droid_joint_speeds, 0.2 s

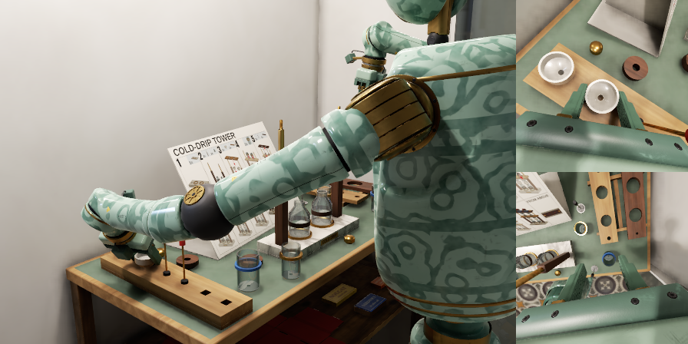R joints 79 85 -51 109 134 -123 66, 422 -465 310, 17 0 -98, 0 -100 0, 54. L joints 63 28 -49 45 115 -81 -54, 637 228 49, 18 -61 -77, -96 -26 -2, 49. Torso joints 301. Base. Camera -215 984 564, 55 -79 -27, -82 -57 -2

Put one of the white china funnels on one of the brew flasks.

[0.00, 0.00, 0.00, 0.00, 0.00, 0.00, 0.00, 0.51, 0.02, 0.11, -0.01, 0.25, 0.02, -0.07, 0.21, 0.65, 0.000, 0.000, 0.000, 0.00]
